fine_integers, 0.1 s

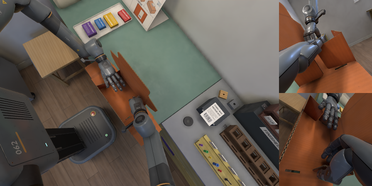R 449 -105 821, 5 -3 -100, 32 95 -1, 30, tips 17 20 123, 25 67 125, 6 66 124, -14 68 121. L 413 96 789, -13 -49 -86, -13 87 -47, 26, tips 56 -104 74, 33 -143 96, 6 -150 105, -22 -144 97. Base. Camera 377 -180 1595, 18 16 -97, 82 -56 6
44868,-10503,82085,4920,30450,-262,3037,1669,1954,12288,2529,6652,12463,560,6628,12439,-1445,6781,12051,41318,9599,78859,1385,-28804,7440,2638,5624,-10391,7412,3341,-14344,9589,560,-15015,10514,-2190,-14444,9671,0,0,0

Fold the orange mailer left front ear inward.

45123,-10399,81957,4926,30485,-296,2713,1659,2430,12347,2509,6682,12461,560,6657,12439,-1484,7107,12047,41092,9987,77376,1524,-28507,7253,2710,5744,-10351,7470,3328,-14321,9624,560,-15332,10062,-2181,-14370,9676,-3,0,4
